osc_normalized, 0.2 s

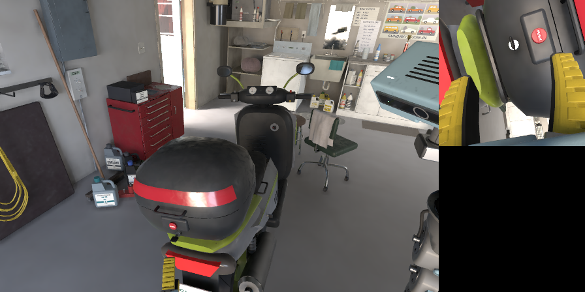R 722 114 973, 52 -85 -3, 8 1 100, 75. Base. Camera 392 513 1659, 37 -80 -47, -90 -43 2

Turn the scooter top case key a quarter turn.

done
